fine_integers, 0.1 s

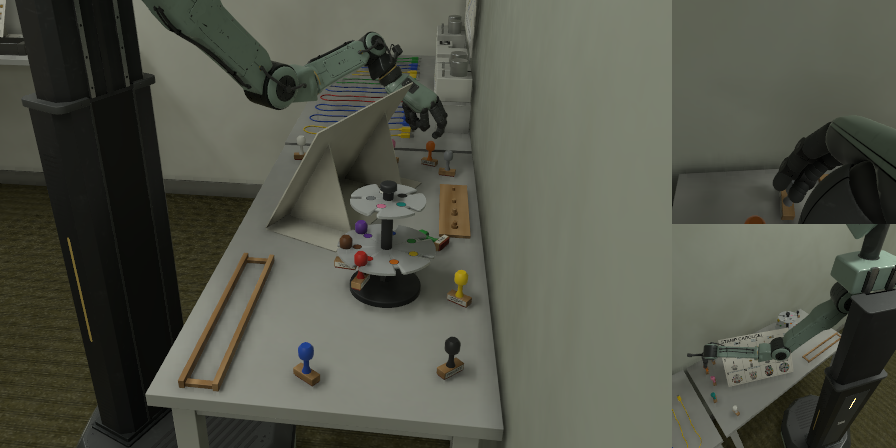R 337 689 114, 5 34 -94, 99 -15 0, 54, tips 19 20 148, 31 93 150, 9 93 150, -13 48 79. Base. Camera 1007 -879 728, -46 75 -47, 86 52 0
33740,68938,11450,-21889,-18877,-3836,5397,1912,1972,14838,3087,9279,14974,854,9280,14998,-1320,4814,7937,0,0,0

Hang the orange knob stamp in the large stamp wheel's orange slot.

33836,68968,11205,-21802,-18894,-3829,5373,1912,1962,14838,3085,9280,14972,856,9287,15002,-1321,4806,7936,7,-1,0
